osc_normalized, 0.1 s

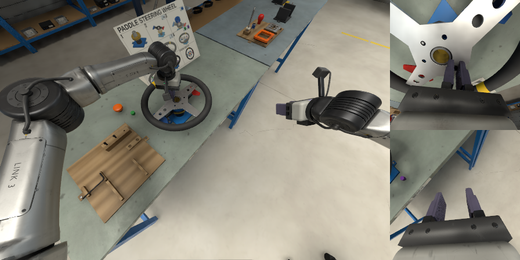R 507 -329 183, 63 13 -76, 20 -98 0, 44. L 637 109 114, 0 0 -100, 10 99 0, 9. Base. Head 0 63. Camera 223 0 564, 45 0 -89, 0 -100 0

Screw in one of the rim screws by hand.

[0.000, 0.000, 0.000, 0.000, 0.000, 0.000, 0.06, 0.000, 0.000, 0.000, 0.001, 0.006, -0.183, 0.49, 0.000, 0.000, 0.000, 0.000, 0.000]
